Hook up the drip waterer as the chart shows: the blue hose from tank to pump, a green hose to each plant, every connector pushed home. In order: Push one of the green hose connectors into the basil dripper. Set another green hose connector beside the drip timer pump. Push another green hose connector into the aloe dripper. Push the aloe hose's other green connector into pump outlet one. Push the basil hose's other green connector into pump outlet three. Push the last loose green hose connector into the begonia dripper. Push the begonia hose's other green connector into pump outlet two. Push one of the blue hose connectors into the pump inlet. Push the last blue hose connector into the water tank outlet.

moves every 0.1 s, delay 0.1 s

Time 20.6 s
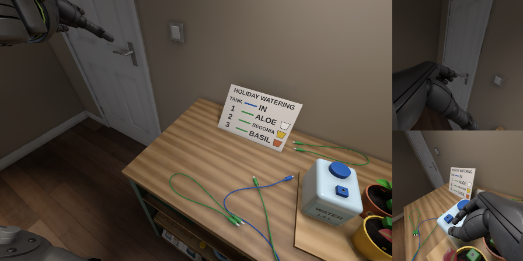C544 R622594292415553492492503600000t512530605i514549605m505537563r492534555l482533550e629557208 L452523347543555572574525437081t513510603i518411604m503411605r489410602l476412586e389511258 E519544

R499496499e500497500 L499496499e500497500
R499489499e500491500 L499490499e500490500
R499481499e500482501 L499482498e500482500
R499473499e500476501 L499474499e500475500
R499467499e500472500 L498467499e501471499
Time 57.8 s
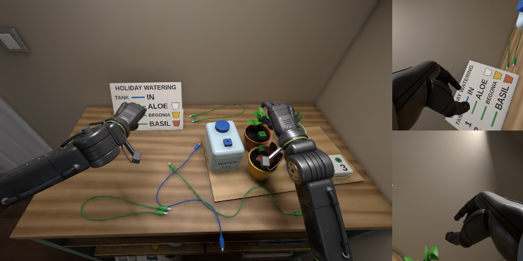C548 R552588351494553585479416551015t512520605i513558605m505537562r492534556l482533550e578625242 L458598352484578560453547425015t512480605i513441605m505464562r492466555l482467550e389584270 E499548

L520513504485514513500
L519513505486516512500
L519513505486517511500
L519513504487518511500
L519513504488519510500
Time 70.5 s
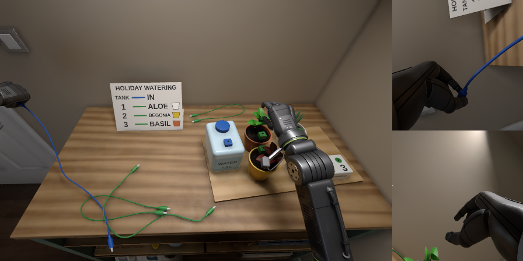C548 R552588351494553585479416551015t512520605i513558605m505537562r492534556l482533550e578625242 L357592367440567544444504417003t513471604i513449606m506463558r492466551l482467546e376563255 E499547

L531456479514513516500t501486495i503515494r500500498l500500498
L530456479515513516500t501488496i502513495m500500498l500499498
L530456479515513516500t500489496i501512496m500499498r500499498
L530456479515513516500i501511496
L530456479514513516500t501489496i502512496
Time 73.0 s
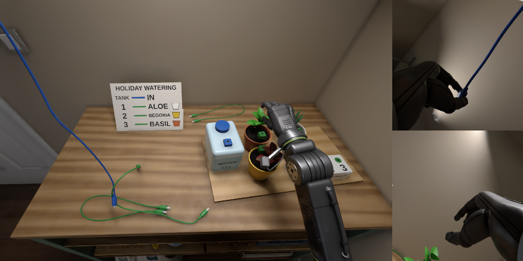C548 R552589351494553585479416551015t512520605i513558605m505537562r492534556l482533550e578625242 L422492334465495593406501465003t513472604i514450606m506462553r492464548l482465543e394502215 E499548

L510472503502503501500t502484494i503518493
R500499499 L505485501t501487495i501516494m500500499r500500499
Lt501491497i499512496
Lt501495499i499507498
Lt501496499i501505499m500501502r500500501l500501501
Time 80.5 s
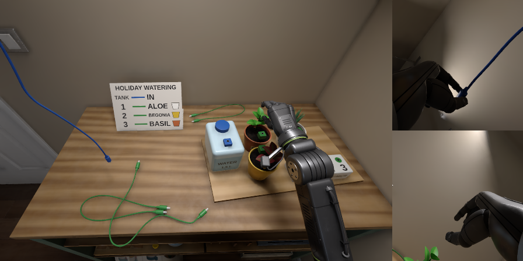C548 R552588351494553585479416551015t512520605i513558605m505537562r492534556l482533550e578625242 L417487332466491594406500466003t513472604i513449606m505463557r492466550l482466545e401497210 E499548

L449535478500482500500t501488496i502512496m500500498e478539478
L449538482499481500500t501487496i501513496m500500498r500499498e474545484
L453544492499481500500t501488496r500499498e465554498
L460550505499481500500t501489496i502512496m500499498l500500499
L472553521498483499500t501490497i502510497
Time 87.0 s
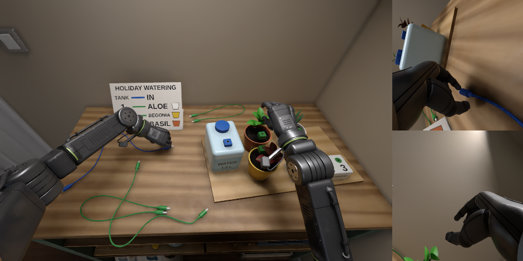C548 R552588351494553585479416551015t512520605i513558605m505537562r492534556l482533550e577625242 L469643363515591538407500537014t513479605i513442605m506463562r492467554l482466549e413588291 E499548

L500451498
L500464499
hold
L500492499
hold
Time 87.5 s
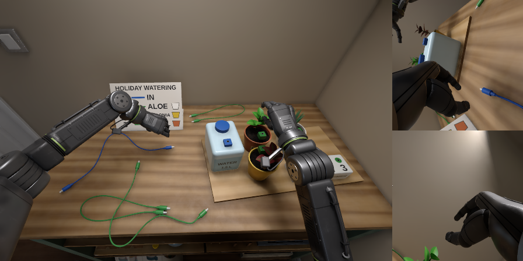C548 R552588351494553585479416551015t512520605i513558605m505537562r492534556l482533550e577625242 L469627363515591538407500537014t513479605i513442605m506463562r492467555l482466549e409582292 E499548

hold
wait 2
L500500499
L499500500
hold
hold
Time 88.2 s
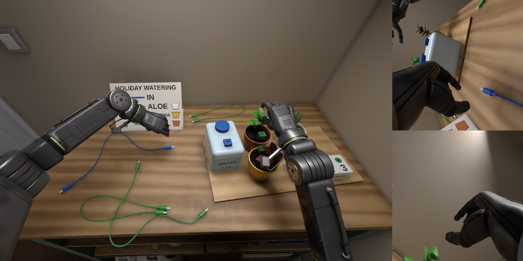C548 R552588351494553585479416551015t512520605i513558605m505537562r492534556l482533550e577625242 L469627363515591538407500537014t513479605i513442605m506463562r492467555l482466549e409582292 E499548

hold
L500498498500499499500
L497494497501494496500
L493489494502488491500
L490484492504484488500e473502477
L488482491504482486500
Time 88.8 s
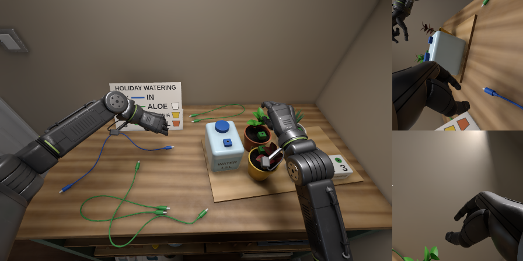C548 R552588351494553585479416551015t512520605i513558605m505537562r492534556l482533550e577625241 L468625363517590540405505530014t513479605i513442605m506463562r492467555l482466549e406583290 E499548

L488482491504482486500
L489482491504481485500
L489482492504481485500
L489482492505481485500
L489482491505481485500
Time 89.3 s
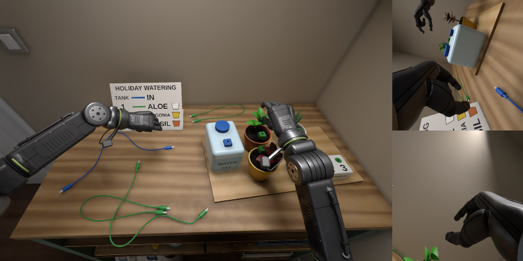C548 R552589351494553585479416551015t512520605i513558605m505537562r492534556l482533550e578625242 L463618360522583551403523505014t513479605i513442605m506463562r492467555l482466549e395584279 E499548

L489481491505481485500
L490481491504481486500
L490482492504481486500
L490482492504481486500
L490482491505482485500
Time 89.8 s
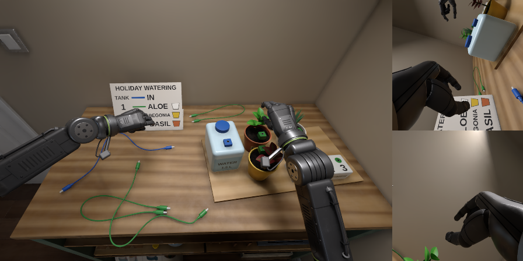C548 R552588351494553585479416551015t512520605i513558605m505537562r492534556l482533550e578625242 L459610358522576562411542481014t513479605i513442605m506463562r492467555l482466549e387582268 E499548

L492481490505482485500
L494481490505483485500
L494481490505482485500
L491481492505481485500
L488482492504480485500
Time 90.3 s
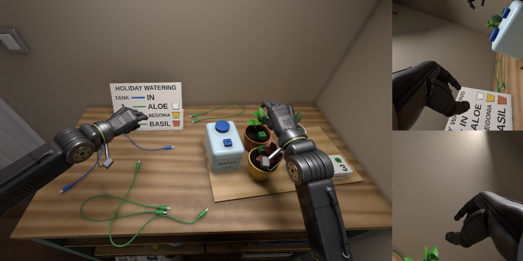C548 R552588351494553585479416551015t512520605i513558605m505537562r492534556l482533550e578625242 L456603355521567571428560465014t513479605i513442605m506463562r492467555l482466549e385587258 E499548

L486483493504479485500
L486483493504479486500
L487483493504479486500
L487483492504479486500
L488484492504479486500
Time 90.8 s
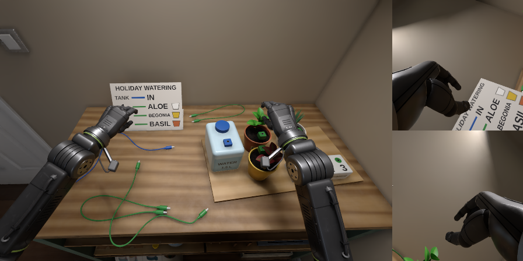C548 R552589351494553585479416551015t512520605i513558605m505537562r492534556l482533550e578625242 L451595352514559580453575453014t513479605i513442605m506463562r492467555l482466549e399609246 E499548

L489484492504479486500
L490485492504481486500
L493489494503486490500
hold
L498498499500496498500
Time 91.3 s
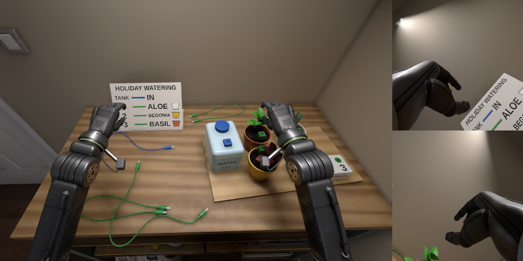C548 R552589351494553585479416551015t512520605i513558605m505537562r492534556l482533550e577625242 L447589350504553585479583449014t513479605i513442605m506463562r492467555l482466549e421623240 E499548

L499499499
hold
hold
hold
B496501496
B485504486
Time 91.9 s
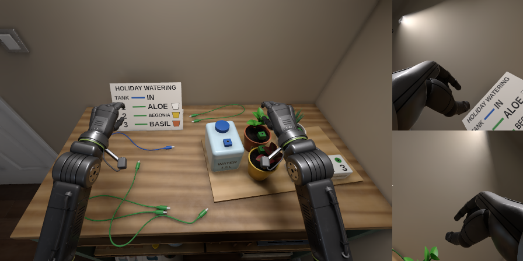C548 R552589351494553585479416551015t512520605i513558605m505537562r492534556l482533550e577625242 L446589350502553585481583448014t513479605i513442605m506463562r492467555l482466549e424624240 E499548

B470508472
B457512460
B449514453
B447515452
B452514455
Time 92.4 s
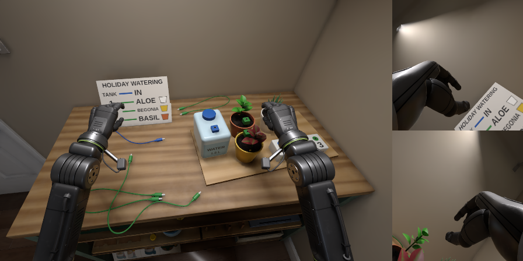C548 R552588350494553585479416551015t512520605i513558605m505537562r492534556l482533550e577625241 L446588349502553585481583448014t513479605i513442605m506463562r492467555l482466549e424624239 E499547

B462511464
B476506477
hold
hold
hold
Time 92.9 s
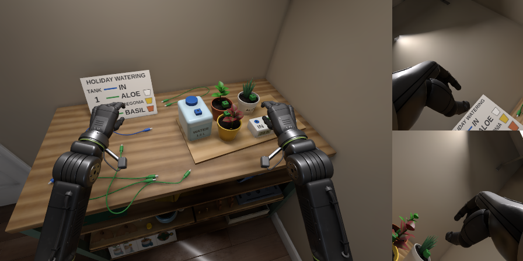C547 R552588352494552585479416550015t512520605i513558605m505537562r492534556l482533550e578625244 L447588350502553585481584448014t513479605i513442605m506463562r492467555l482466549e425625242 E499548

hold
hold
hold
hold
hold
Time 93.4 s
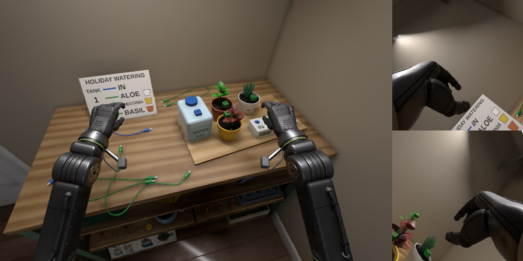C548 R552588351494553585479416551015t512520605i513558605m505537562r492534556l482533550e577625242 L446589350502553585481583448014t513479605i513442605m506463562r492467555l482466549e424625240 E499548

R495505498500493504500
R489509495499487508500
R484513492498481510500
R482514492498478511500
R481516492497477510500
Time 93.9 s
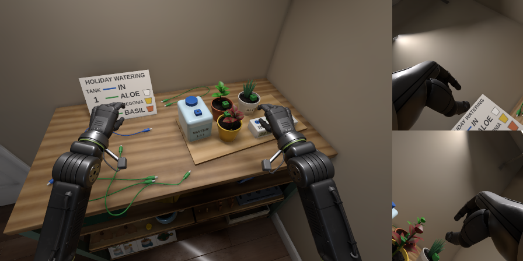C548 R549591350482553583479415549015t512520605i513558605m505537562r492534556l482533550e584623241 L446589350502553585481583448014t513479605i513442605m506463562r492467555l482466549e424624240 E499548

R480517493496476509500
R479517492495475507500
R478518492494475505500
R477518492493475502500
R477519492493476500500
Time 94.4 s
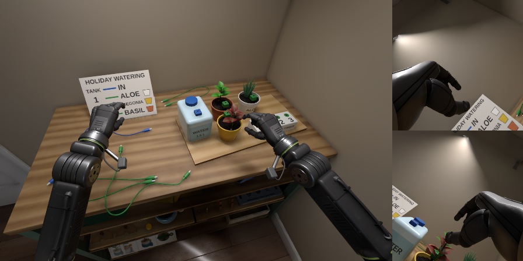C548 R539597347450553569473415545015t512520605i513558605m505537562r492534556l482533550e606608245 L446589350502553585481583448014t513479605i513442605m506463562r492467555l482466549e424624240 E499548

R478520492492477496500
R479520492491478494500
R478520491491479490500
R476520491491480487500
R473520490491482484500
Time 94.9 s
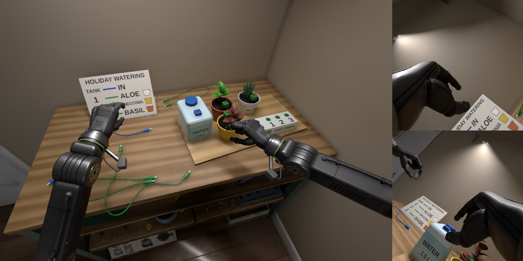C548 R528606343434561545456421542015t512520605i513558605m505537562r492534556l482533550e619582265 L446589350502553585481583448014t513479605i513442605m506463562r492467555l482466549e424625240 E499548

R470520490491484481500
R469520490492487478500
R469520490493490477500
R469519490495493475500
R469519490496496475500
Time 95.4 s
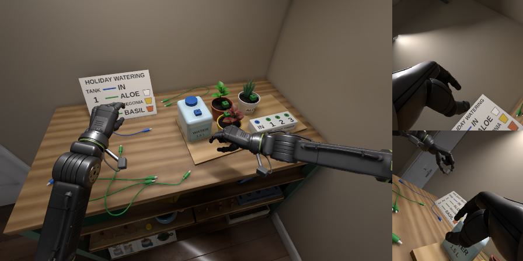C548 R516615339445580523430440538015t512520605i513558605m505537562r492534556l482533550e614566282 L446589350502553585481583448014t513479605i513442605m506463562r492467555l482466549e424625239 E499548

R469518489498499474500
R469518489499502474500
R470517489501505475500
R471518489502507476500
R471518489503509477500e455503529
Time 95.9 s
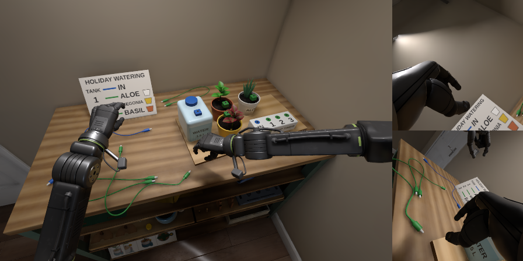C548 R505623335475595519413469540015t512520605i513558605m505537562r492534556l482533550e601559297 L446589349502553585481583448014t513479605i513442605m506463562r492467555l482466549e424625239 E499548

R472518489504511477500
R474519490506513478500
R476519491507514480500
R480520492508512484500
R484521493507510488500
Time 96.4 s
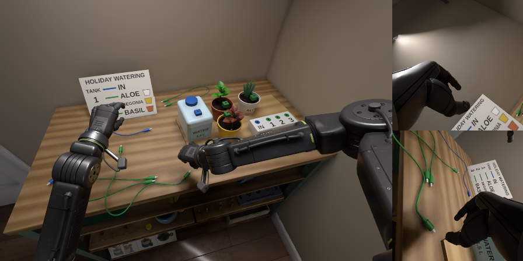C548 R496631332509596526415494552015t512520605i513558605m505537562r492534556l482533550e582562308 L446589349502553585481583448014t513479605i513442605m506463562r492467555l482466549e425625239 E499548

R491516495505506492500
hold
R499503498
hold
hold
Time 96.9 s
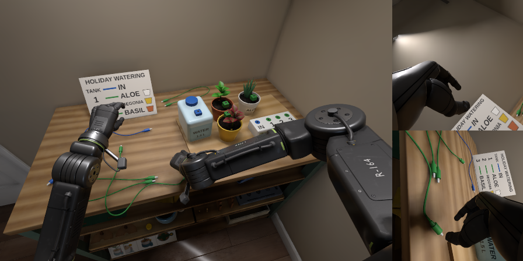C548 R492637331522593530419500559015t512520605i513558605m505537562r492534556l482533550e571567310 L446589349502553585481583448014t513479605i513442605m506463562r492467555l482466549e425624239 E499548

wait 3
R501500499
hold
hold
R502510499500501500500
R502519499e498511498
R502523499e496512498
R502521499
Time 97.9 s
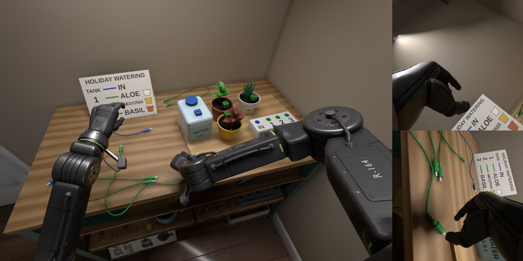C548 R492640331522593530420500559015t512520605i513558605m505537562r492534556l482533550e571568310 L446589349502553585481583448014t513479605i513442605m506463562r492467555l482466549e425624239 E499548

R501518499
R501516499
R501513499
R501510499
hold
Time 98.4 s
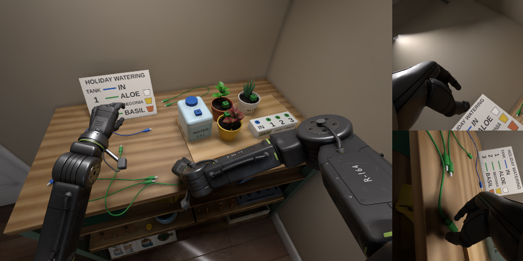C548 R492648331522593530420500559015t512520605i513558605m505537562r492534556l482533550e569573309 L446589349502553585481583448014t513479605i513442605m506463562r492467555l482466549e425624239 E499548

hold
hold
Rt501505500i500497500
Rt501507500i501494500
hold
Rt501507500i501493500
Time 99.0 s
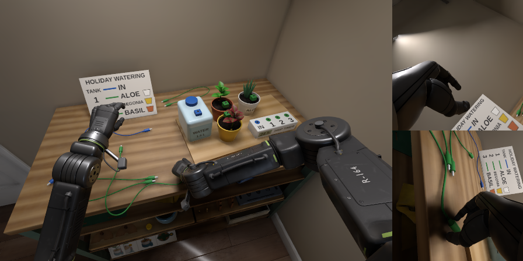C548 R492649331522593530420500560013t511522605i512558606m505537562r492534556l482533550e569574309 L446589350502553585481583448014t513479605i513442605m506463562r492467555l482466549e425625240 E499548

Rt501505500i501492500
Rt501506498i501491498
Rt502517494i503479493m500500498r500500498l500500498
Rt500501500i501493499m500499500r499500500l500499500
Rt500503499i501492498
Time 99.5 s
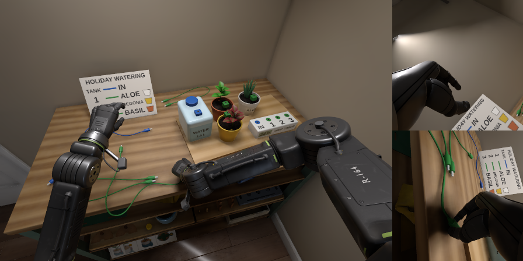C548 R492648331522593531420499559002t513531604i513553606m505537562r492534555l482533550e569574309 L446589350502553585481583448014t513479605i513442605m506463562r492467555l482466549e425624240 E499548

Rt501511496i502485495m500500499r500500499l500500499
Rt503520492i504478491m500500497r500500497
R502499499t502516494i503481493l501500498
R502495499t502514495i503482494m500500497l501500498
R502488499t501512496i503483494m500500497r500500498
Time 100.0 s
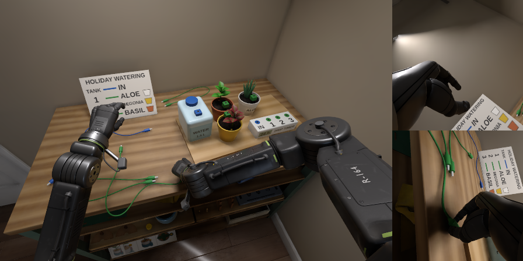C548 R492648331522593531420499559001t513531604i513552606m505537560r492534553l482533548e569574309 L446589350502553585481583448014t513479605i513442605m506463562r492467555l482466549e425625239 E499548

R501480499t501510497i502487496r500500498l500500498
R500472499t500505499i501492498m500500497r500500498l500500498e504482504
R500469499t500503499i501494498r500501498e503477505
R500476499l500501499e503481504
R501486499m500500501r500501500e501489502
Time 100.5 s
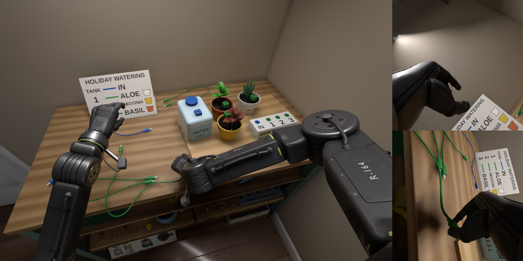C548 R492641331522593530420500559003t512529605i513551606m506537556r492534550l482533546e571569310 L446589349502553585481583448014t513479605i513442605m506463562r492467555l482466549e425624239 E499548

Rt501506498l500501500e500495501
hold
Rt502508498
R500499499t501509497i501493498m500500499
R501492500499502502500t501510497i501492498r500501499l500500499
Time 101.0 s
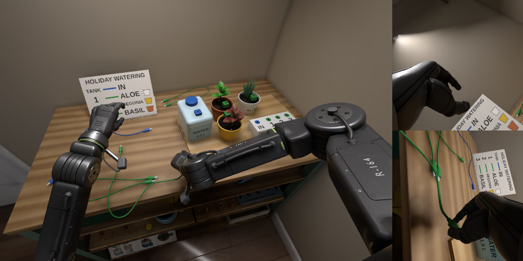C548 R493637331522593530420500560003t513528604i513551606m506537557r492535550l482534545e571566310 L446589349502553585481583448014t513479605i513442605m506463562r492467555l482466549e425624239 E499548

R503479503498505507500m500500498r500501498
R506464507496508512500l500501499
R508453509495510516500m500501498
R509446511494511519500t500508498
R510444511494512520500e534480490
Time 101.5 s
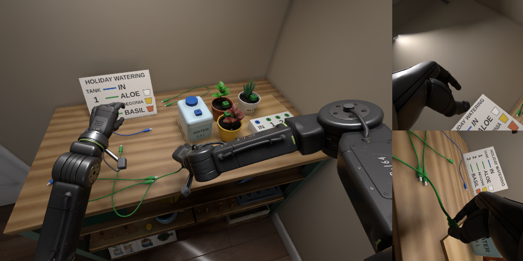C548 R494628332515596526424494565002t513530604i513552606m506537555r492536548l482535544e577563309 L446589349502553585481583448014t513479605i513442605m506463562r492467555l482466549e425624239 E499548

R510442511494512520500t501509497i502490497r500500499l500500499e532480489
R509443511494512520500t501510497i502489497e528479489
R509443512494512520500t501509497m500500499
R511443514494512520500
R513446517494512520500
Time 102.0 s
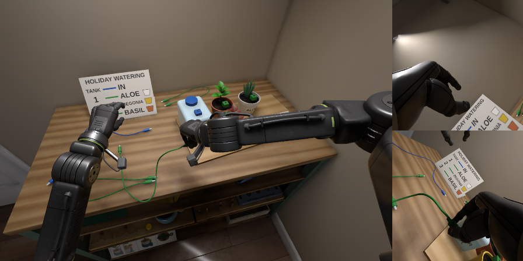C548 R496606337491598517440481578002t513530604i513551606m506538554r492536548l481535543e589555305 L446589349502553585481583448014t513479605i513442605m506463562r492467555l482466549e424624239 E499548

R517449523494512520500t501507498i501492497
R520455529494513521500t501506498i501494498m500500501
R524462536494513521500t501504499i500495499m500499502r500500501l501499501
R527471541494513521500t501505499i500495499m500499503r500499502l501499502e519500487
R529480545494512520500t501506498e517502488
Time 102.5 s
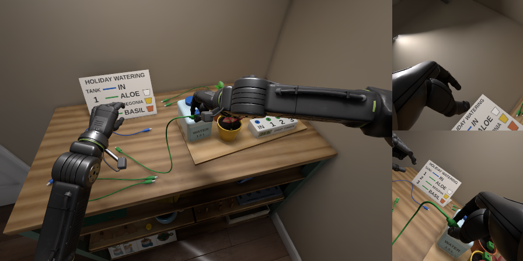C548 R502586347466593512461475588003t513529604i513552606m506538554r492536548l481535543e599551299 L446589349502553585481583448014t513479605i513442605m506463562r492467555l482466549e424624240 E499548

R531488547494512520500t501505498m500500502r500500502
R532495548494512520500
R532498549494513520500
R532500550495513520500t500506499i501493498l500500501
R531502549495513520500t500509498i501490497
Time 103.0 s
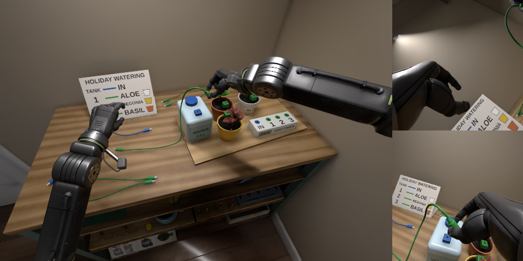C548 R513581366443582511483476596003t513529604i513552606m506537556r492535550l482534545e604554295 L446589349502553585481583448014t513479605i513442605m506463562r492467555l482466549e424624239 E499548

R531504549494513520500t501512497i502488496m500500498r500500498l500501499e496511502
R531507549494513520500t501512496e492512505
R530511548494513520500t501510497m500500498e488513508
R529518546495514520500t501508497i502491497m500501498r500501498l500500498e486518508
R527526543495513520500t500506498i501493498l500500499
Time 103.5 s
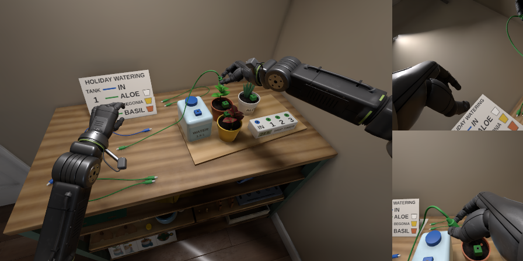C548 R525582386425564516506483598002t513530604i513551606m506537555r492535549l482535544e602559296 L446589349502553585481583448014t513479605i513442605m506463562r492467555l482466549e424624239 E499548

R524533538495513520500i501494498m499500500r499500500
R520539532494513519500t501509497i501492497l500500501
R516542525495512517500t501511497i501490497
R511540517496509513500t502512496i502488496l501500500
R506532509497506509500t502516494i502484494m500500499r500501499
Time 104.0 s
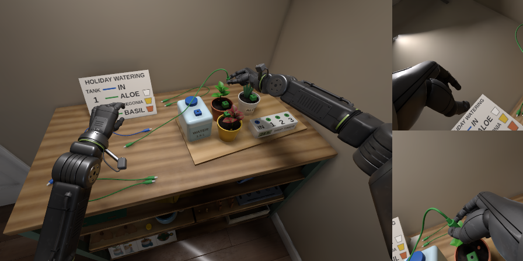C548 R534594402414544525526496597002t513530604i513551606m505537554r491535548l481535544e594571299 L446589349502553585481583448014t513479605i513442605m506463562r492467555l482466549e424624239 E499548

R502520503499504505500i503484494l500500499
Rt501511496i502487496
Rt501507498i501491498
R499500499t501506498i501493498
Rm500500501r500499501l501500501
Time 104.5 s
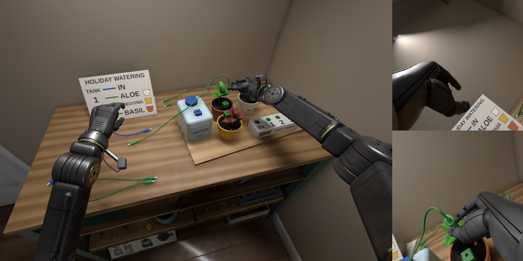C548 R536602405412537529531500595002t513530604i513552606m505537553r491536547l481535543e590578299 L446589349502553585481583448014t513479605i513442605m506463562r492467555l482466549e424624239 E499548

Rt501505499i501493498m500500502
Rt501506498i501494498r500499502
Rt501507498m500500502l500499501
hold
Ri501492498
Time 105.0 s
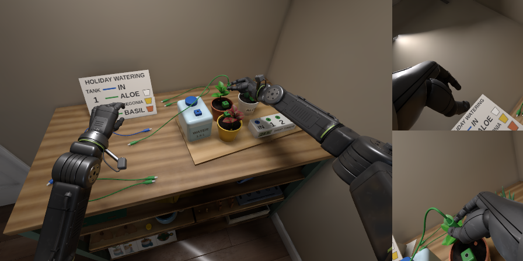C548 R536602405412537529531500595003t513530604i513552606m505537555r491535549l482534544e590579299 L446589349502553585481583448014t513479605i513442605m506463562r492467555l482466549e424624239 E499548

Rt501508498i501491498m500500499l501500500
Rt501509497i501490497r500501499l501501499
Rm500500498
Rt501508498i501492498l500501499
Rt501507498
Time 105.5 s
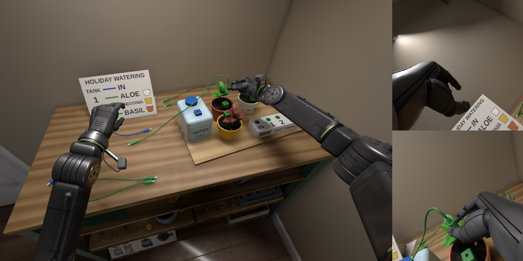C548 R536602405412537529531500595002t513530604i513551606m505537554r491536549l482535544e590578299 L446589349502553585481583448014t513479605i513442605m506463562r492467555l482466549e424624239 E499548

Ri501493498
Rt501506498i501493498m500500501l500500501
Rt501505498i501494498r500499501
Rm500500502l501499501
Rt501506498m500500502l501499501
Rt501508498i501493498
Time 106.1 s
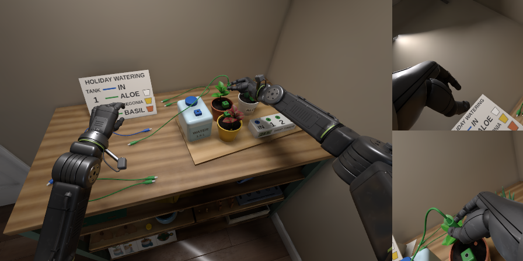C548 R536602405412537529531500595003t513529604i513552606m505537555r491535549l482534545e590578299 L446589349502553585481583448014t513479605i513442605m506463562r492467555l482466549e424624239 E499548

R499501497500500501500t501511497i501490497m500500499r500500499
R495510491501500503500i502489497r500501498l500501499
R492520485502500506500m500500498
R493525486m500501498l500501498
R495524490t501509497i501490497
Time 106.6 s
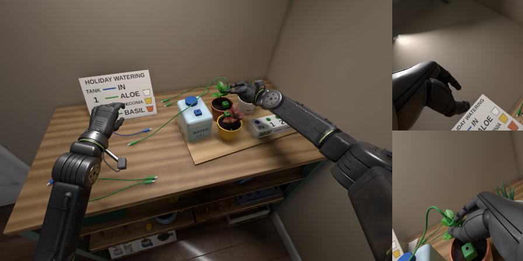C548 R534606402411534529531500595002t513530604i513552606m505537554r491536548l482535544e590581298 L446589349502553585481583448014t513479605i513442605m506463562r492467555l482466549e424624239 E499548

R498519495t501507498i501492498
R499515498t501506498m500500501
R499510498i501493498m500499501r500500501l500499501
R500507499m500499502
R499505498t500506498i500494498r500499502l500499502
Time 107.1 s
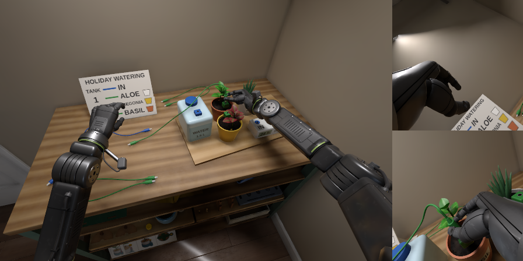C548 R533613401410532530531500595003t513530604i513552606m505537554r492536548l482535544e587589295 L446589349502553585481583448014t513479605i513442605m506463562r492467555l482466549e424624239 E499548

R500503499m500500502
R501502498
Rt500507498i501492498
R502501498t500509497i501490497m500500499r500500499
Rt500511496i502488496m500500498r500501498l501501499
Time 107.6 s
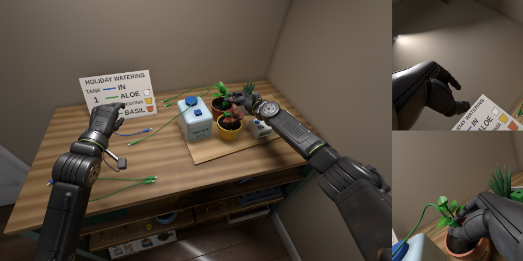C548 R534614401410532530531500595002t513530604i513552606m505537556r492535550l482534545e586591295 L446589349502553585481583448014t513479605i513442605m506463562r492467555l482466549e424624239 E499548

R502500498t500513496i502486496
Rt501514495i503485495m500501498l500501498
Rt501519492i503480492
Rt503527486i506472486
Rt503528486i506471486r500500499
